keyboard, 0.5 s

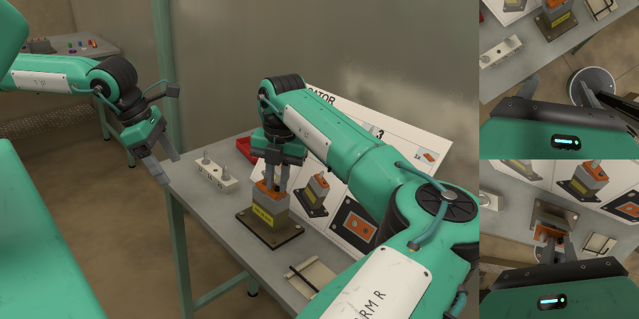R 83 463 635, 0 100 -1, 92 -1 -40, 19. L -148 419 637, 42 91 -5, -9 -1 -100, 80. Base. Camera 1442, 0 53 85, 100 0 0

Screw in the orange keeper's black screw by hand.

R> q58
